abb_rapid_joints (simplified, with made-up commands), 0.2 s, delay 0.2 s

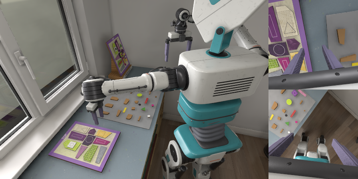R joints 117 6 -85 87 -63 98 -95, 370 40 1151, 0 0 -100, 0 -100 0, 128. L joints 53 100 -85 96 -86 59 55, 275 594 824, 0 0 -100, 87 -50 0, 59. Torso joints 390. Base. Camera -491 485 1590, 80 -14 -59, -21 -98 -4
T_ROB_R: MoveAbsJ [117.3,5.8,-85.3,87.4,-63.0,98.0,-95.2], v10, fine, tool0;
T_ROB_R: g_MoveTo 128.0;
T_ROB_L: MoveAbsJ [53.0,100.4,-84.7,95.8,-86.4,58.5,54.7], v10, fine, tool0;
T_ROB_L: g_MoveTo 58.9;
Set_torso [390.4];
Set_base [0.0,0.0,0.0];

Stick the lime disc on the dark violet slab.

T_ROB_R: MoveAbsJ [117.3,5.9,-85.2,87.5,-63.0,98.0,-95.3], v10, fine, tool0;
T_ROB_L: MoveAbsJ [53.7,91.1,-78.9,102.2,-95.1,65.4,71.7], v300, fine, tool0;
Set_base [0.0,-0.1,0.0];
